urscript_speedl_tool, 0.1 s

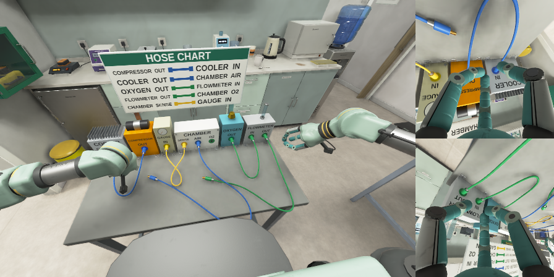R 345 463 451, -37 80 47, -88 -13 -47, 18, tips 0 -34 147, 7 4 147, -8 4 147. L -331 508 358, -33 81 49, -72 12 -68, 18, tips 0 34 147, 8 -4 147, -8 -4 147. Base. Camera 1485, 0 70 71, 100 0 0

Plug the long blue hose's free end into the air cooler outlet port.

speedl(in_tool([0.001, -0.011, 0.004, 0.00, 0.00, 0.00]), a=5) # right
rq_move(225) # right
set_thumb([0.000, 0.000, 0.000]) # right
set_index([0.000, 0.000, 0.000]) # right
set_middle([0.000, 0.000, 0.000]) # right
speedl(in_tool([0.090, -0.080, 0.006, -0.39, -0.08, -0.56]), a=5) # left
rq_move(224) # left
set_thumb([0.000, 0.000, 0.000]) # left
set_index([0.000, 0.000, 0.000]) # left
set_middle([0.000, 0.000, 0.000]) # left
set_base([0.000, 0.000, 0.00])
